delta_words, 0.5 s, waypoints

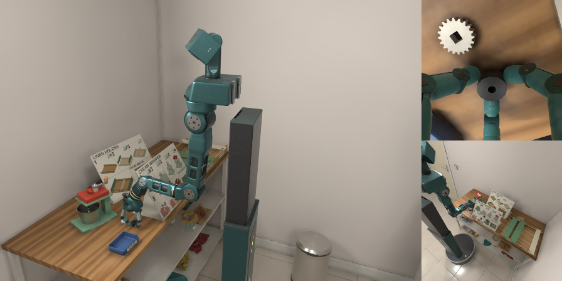R -371 1006 1370, 0 100 1, 98 0 18, 31, tips 0 -24 152, 21 12 151, -20 12 152. Base. Camera 1861, 1 37 93, 100 -2 0

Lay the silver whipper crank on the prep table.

R up 13 open 14t500493501i505503501m492505501 B500500500
